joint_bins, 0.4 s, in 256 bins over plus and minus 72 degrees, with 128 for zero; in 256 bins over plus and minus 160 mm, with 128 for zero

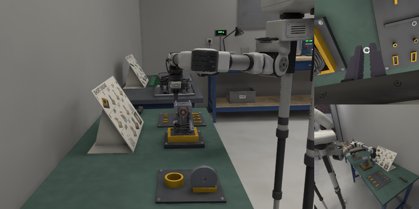R joints -38 97 91 118 85 86 100, 642 -158 946, 1 -1 -100, -1 -100 1, 11. Torso joints 669. Base. Camera 666 1247 1290, 5 -97 -23, -100 -4 -4

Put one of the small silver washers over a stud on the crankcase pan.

106 133 114 132 117 137 144 23 126 128 128 128
